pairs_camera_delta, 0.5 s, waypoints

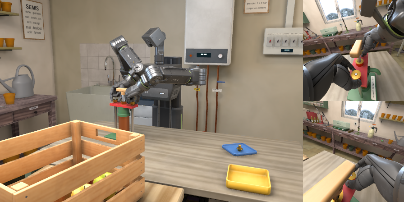R -186 -7 1370, -17 94 -29, -96 -8 28, 14, tips 13 20 105, 12 58 106, 5 36 62, -8 34 55, -18 33 50. L -96 5 1312, -6 75 65, 100 2 7, 15, tips 12 -19 104, 12 -56 106, 5 -36 62, -9 -34 55, -18 -32 50. Base. Camera 1302, 1 -98 -20

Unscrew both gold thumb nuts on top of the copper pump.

R: position x=-1 y=+0 z=-1 rotation rx=+0.1 ry=-21.1 rz=-4.7 grip=-14 thumb thumb_x=+1 thumb_y=+15 thumb_z=-4 index index_x=+3 index_y=-15 index_z=-4 middle middle_x=+0 middle_y=+0 middle_z=-4 ring ring_x=+0 ring_y=+0 ring_z=-3 little little_x=+0 little_y=+0 little_z=-2 | L: position x=+1 y=+0 z=+0 rotation rx=+0.3 ry=-21.7 rz=-4.4 grip=-15 thumb thumb_x=+1 thumb_y=-8 thumb_z=-1 index index_x=+1 index_y=+8 index_z=-1 middle middle_x=+0 middle_y=+0 middle_z=-3 ring ring_x=+0 ring_y=+0 ring_z=-3 little little_x=+1 little_y=+0 little_z=-2 | base forward=+0 left=+0 turn_left=+0.0
